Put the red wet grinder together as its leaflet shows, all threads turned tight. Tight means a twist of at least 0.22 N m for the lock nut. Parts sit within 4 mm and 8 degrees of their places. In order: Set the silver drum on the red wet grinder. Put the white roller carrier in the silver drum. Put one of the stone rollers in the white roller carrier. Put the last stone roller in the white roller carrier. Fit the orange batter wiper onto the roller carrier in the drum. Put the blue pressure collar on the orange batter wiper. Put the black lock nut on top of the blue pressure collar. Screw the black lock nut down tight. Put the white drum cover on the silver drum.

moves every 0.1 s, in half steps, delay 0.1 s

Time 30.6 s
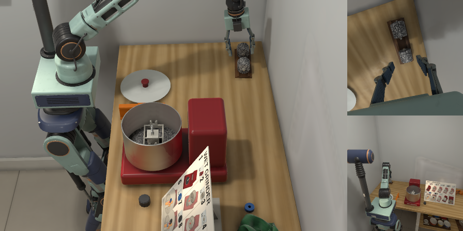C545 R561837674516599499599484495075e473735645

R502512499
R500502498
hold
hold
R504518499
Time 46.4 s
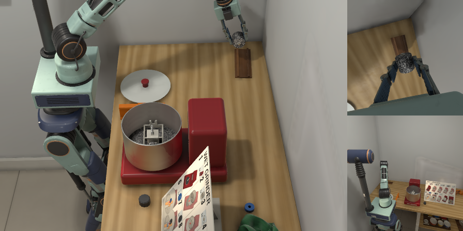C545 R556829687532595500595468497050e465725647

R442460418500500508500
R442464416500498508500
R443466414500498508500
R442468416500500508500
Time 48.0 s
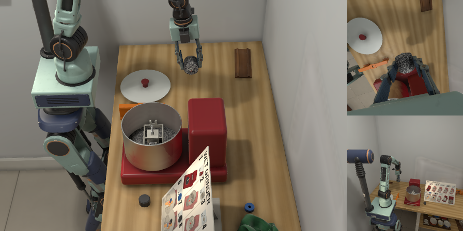C545 R507803613513599501599487499050e419696619

R443480412500500508500
R443484412499500506500
R441486413499500506500
R440490411499500506500
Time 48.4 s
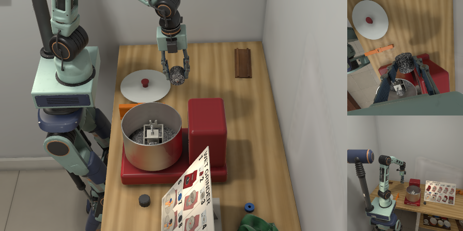C545 R495799594508600501600492500050e413695618

R442496409499500506500
R443508414499498506500
R444522416499498506500
R456544436499500506500
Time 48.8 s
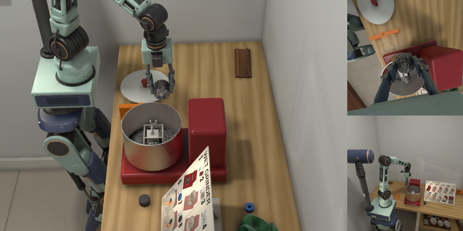C545 R482798575504600501600496501050e411695617

R472564456
R486574480
R497570495498500501500
R500556502
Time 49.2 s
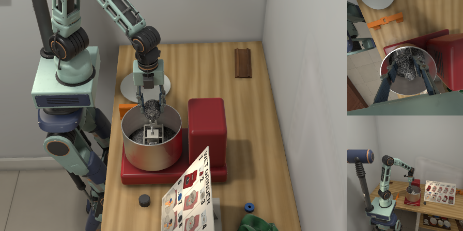C545 R475811565501600501600499501050e416696611

R501538502
R500516500
hold
R500498500
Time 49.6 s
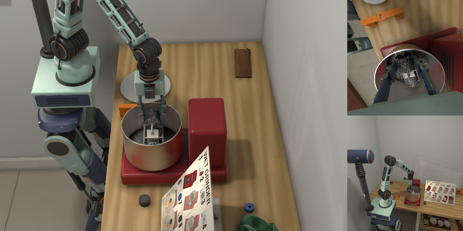C545 R475820565500600500600500501050e421697608

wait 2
R500504500
R500510500
R498516500
R498522501
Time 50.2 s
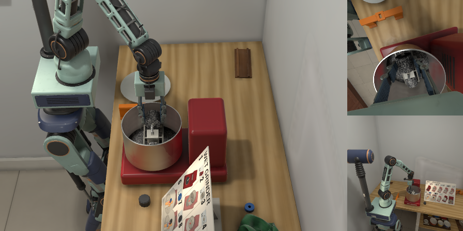C545 R475821565501600500600499501050e421697608

R500526500
R500526500
R500524498
R500526500
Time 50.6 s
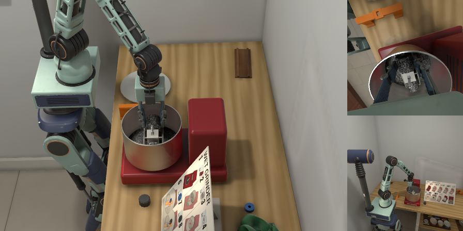C545 R475827565500600500600500501050e424699606

R500524500
R500520502500498500500
hold
R500500500
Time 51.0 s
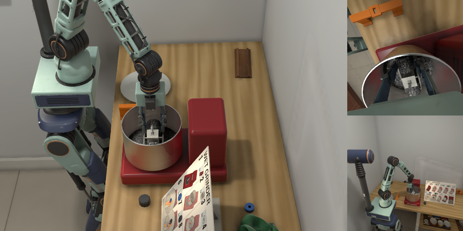C545 R475832565500600500600500502050e427700603

hold
hold
R500500500500500500513
hold
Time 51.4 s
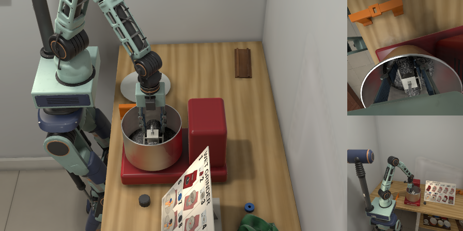C545 R475833565501600500600499502050e427700603

hold
hold
R500498500
R500480500
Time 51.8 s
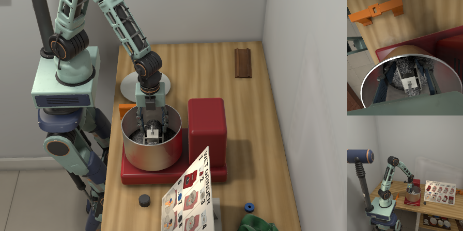C545 R475833565501600500600499502064e427700603

R500464500
R500470500e491492520
Re507498520
hold
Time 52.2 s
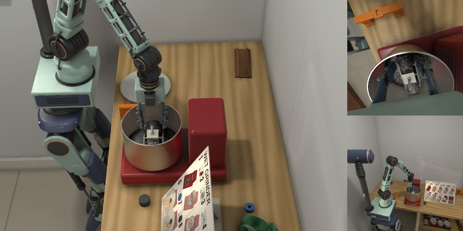C545 R475827565501600500600499502064e425699606

Re513502515
Re516502520
Re514502518
R500484500500500500480
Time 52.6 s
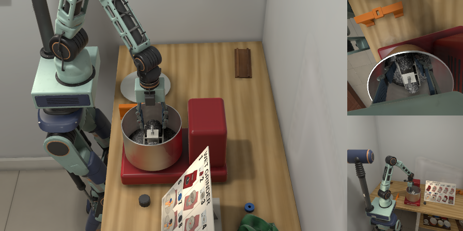C545 R475827565501600500600499502064e428699610

R498446500
R499414506
R500402518500502500500
R502408535500510502500
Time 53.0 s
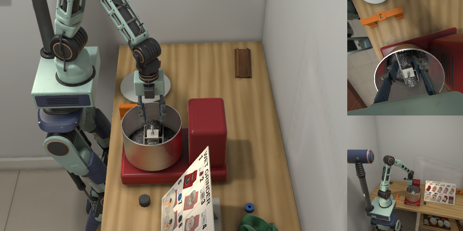C545 R475817565501600500600499502043e422697613

R502422560500524502500
R501440581500536500500
R497462594502542500500
R496482598502544500500
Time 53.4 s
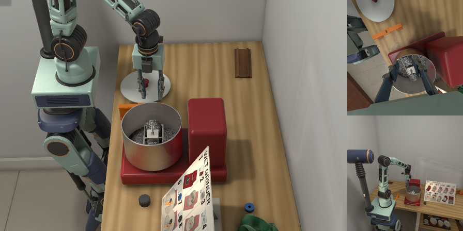C545 R475800577501600499599499486044e406694619

R498496590502544500500
R497502580502540500500
R498504559502532500500e484500496
R499504537502520500500
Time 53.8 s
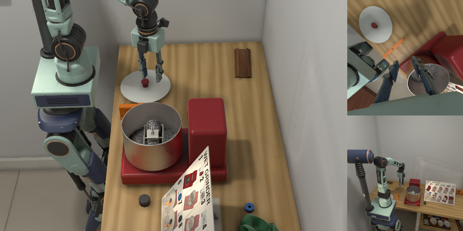C545 R474798596501600499590498456044e396694621

R500504516
R501500504502502500500
R500500500
hold
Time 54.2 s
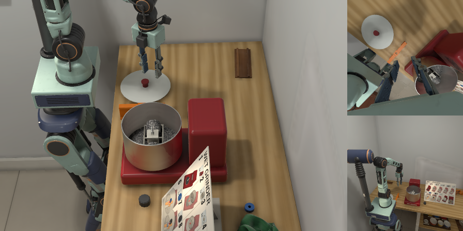C545 R474798601501600500585499448044e395694621

hold
hold
Re499500489
hold
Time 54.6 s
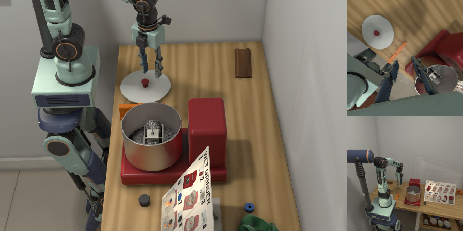C545 R474799601501600500585499448044e395694621

Re497502487
hold
hold
hold
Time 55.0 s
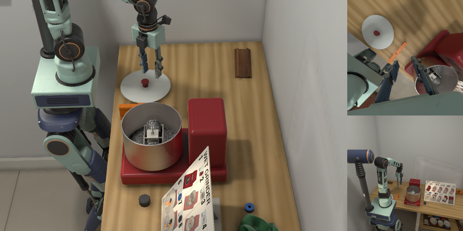C545 R474799601501600500585499448044e395694618

hold
B499498500
B497493500
B494486500
B491479500
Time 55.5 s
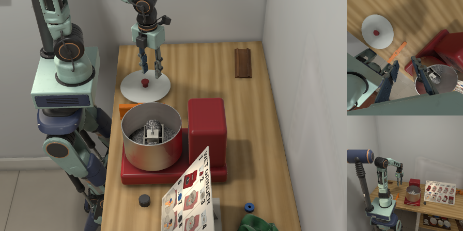C545 R473799600501600500585499448044e394694617

B489474500
B487470500
B486467500
B485466500
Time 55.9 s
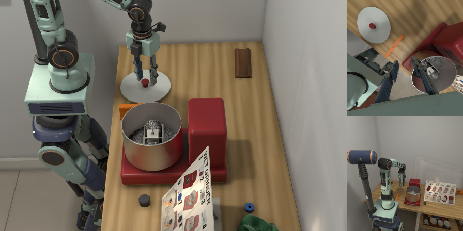C545 R469799590501600500585499448044e390694607

B486466500
B487469500
B488473501
B490478501
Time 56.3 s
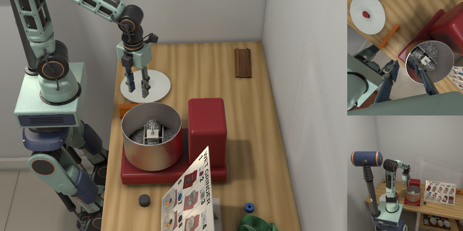C545 R463799575501600500585499448044e384694592

B493483500
B496490500
hold
hold
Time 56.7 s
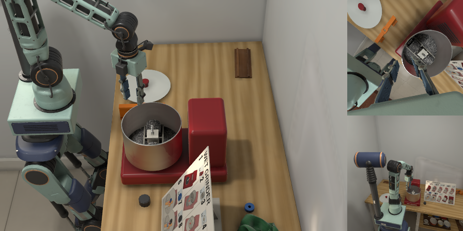C545 R460799567501600501585499448044e381694584

hold
hold
hold
R499506520500508500500
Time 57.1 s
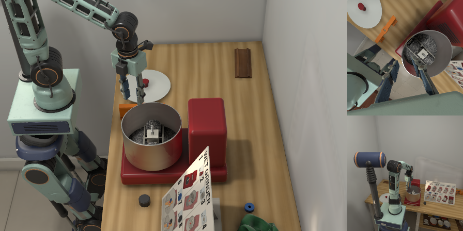C545 R460799568501600500585499448044e381694584

R500514541500516500500
R500520558500524500500
R502522566500532500500
R502526566500534500500
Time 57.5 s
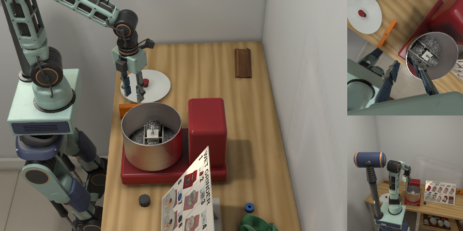C545 R460801575501600500579499439044e380694585

R501528562502534500500
R502530558502536500500
R501532554500536500500
R502534550500536500500
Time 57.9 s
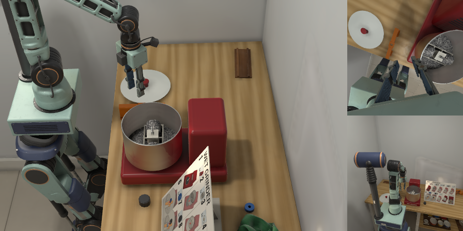C545 R460807589501600500560500420044e384694586

R502538548502536500500
R503542544502536500500
R504548542502536499500
R505552538500534498500
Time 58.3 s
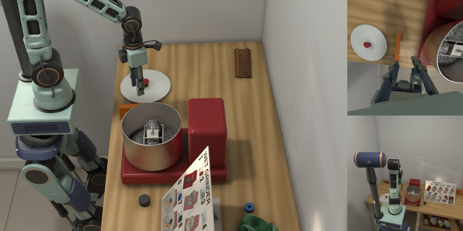C545 R460816599500600500537500407044e391694589

R504558534500534500500
R503564530502534500500
R503566521502530499500
R500556510500520498500
